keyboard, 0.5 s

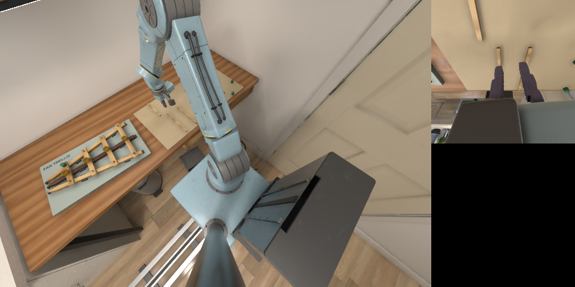R -260 581 508, 0 100 0, 53 0 85, 25. Base. Camera 1546, 0 90 44, 100 0 0

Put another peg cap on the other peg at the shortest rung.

> d112 f5 w81 e6
